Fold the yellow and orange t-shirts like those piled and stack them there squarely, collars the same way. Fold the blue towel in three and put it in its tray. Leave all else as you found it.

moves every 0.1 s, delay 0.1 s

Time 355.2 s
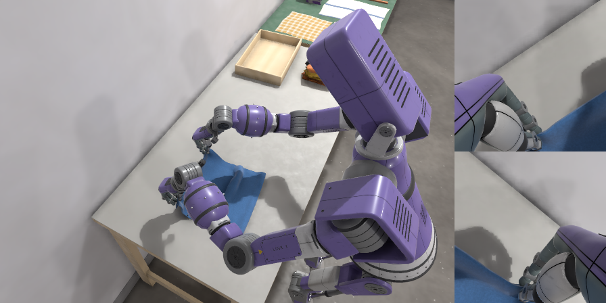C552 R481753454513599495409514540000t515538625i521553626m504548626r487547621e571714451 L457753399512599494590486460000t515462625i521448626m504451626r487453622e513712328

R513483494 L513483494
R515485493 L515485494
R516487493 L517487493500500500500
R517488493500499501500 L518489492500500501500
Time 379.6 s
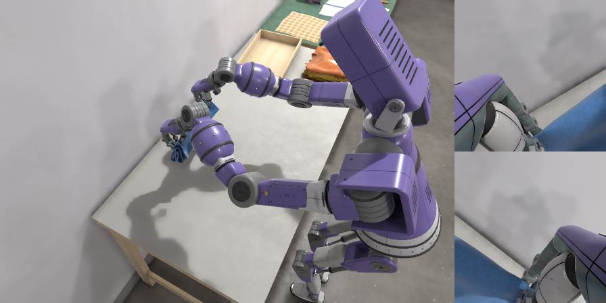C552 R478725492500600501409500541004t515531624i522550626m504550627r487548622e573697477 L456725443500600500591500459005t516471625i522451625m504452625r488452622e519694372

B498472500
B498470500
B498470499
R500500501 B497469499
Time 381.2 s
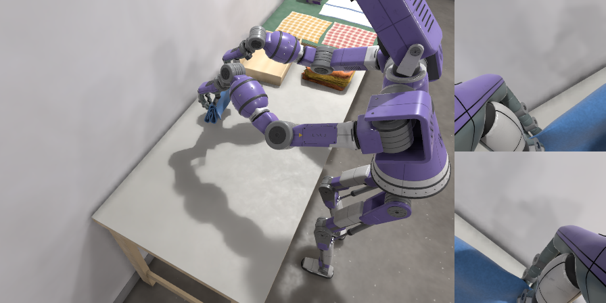C552 R509725544500600500409500542004t515531624i522550626m504550627r487548622e604697529 L487725495500600500591500458005t516471625i522451625m504452625r488452622e550694425

B497459500
B496459499
B496459499
B497459500
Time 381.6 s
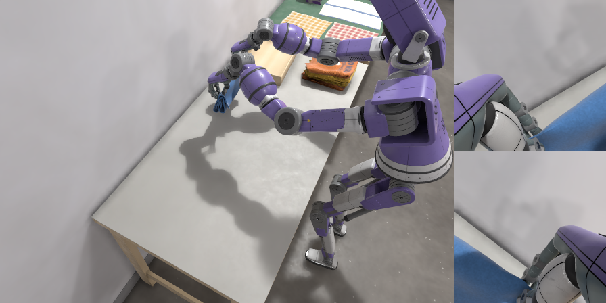C552 R518725559500600500409500542004t515531624i522550626m504550627r487548622e614697545 L496725511500600500591500458005t516471625i522451625m504452625r488452622e559694440

B497459500
B497459499
B497459499
B496459500
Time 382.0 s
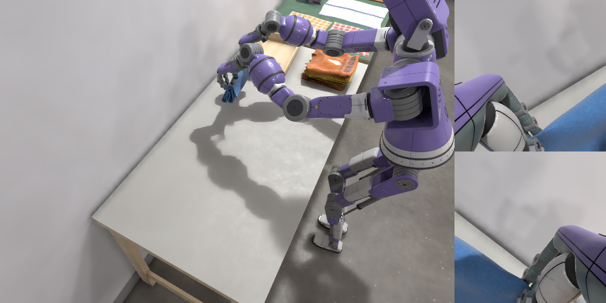C552 R528725575500600500409500542004t515531624i522550626m504550627r487548622e623697560 L506725527500600500591500458005t516471625i522451625m504452625r488452622e568694456

B496460500
B497461500
B497460499
B497461499
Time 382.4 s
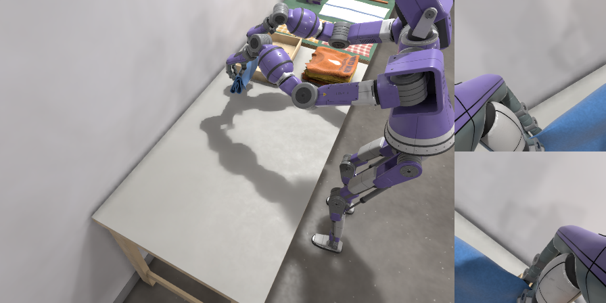C552 R537725590500600500409500542004t515531624i522550626m504550627r487548622e632697575 L515725542500600500591500458005t516471625i522451625m504452625r488452622e577694471

B497462500
B497463500
B497462500
B497463500
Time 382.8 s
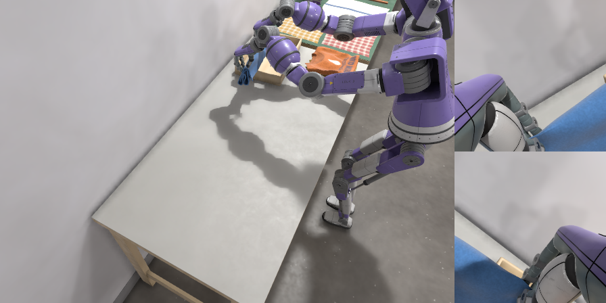C552 R546725604500600500409500542004t515531624i522550626m504550627r487548622e641697589 L523725556500600500591500458005t516471625i522451625m504452625r488452622e586694485

B497464500
B497466499
B497467499
B497467500
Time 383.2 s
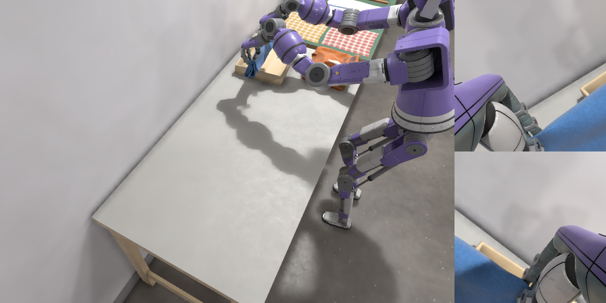C552 R554725618500600500409500542004t515531624i522550626m504550627r487548622e649697602 L532725570500600500591500458005t516471625i522451625m504452625r488452622e594694498

B498469500
B498469500
B498471499
B498473500
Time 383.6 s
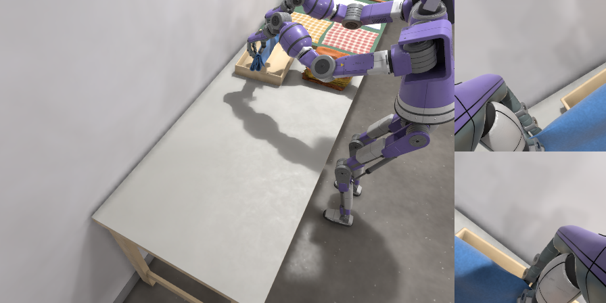C552 R561725630500600500409500542004t515531624i522550626m504550627r487548622e656697614 L539725582500600500591500458005t516471625i522451625m504452625r488452622e601694510

B498474500
B498475500
B498476499
B498478500
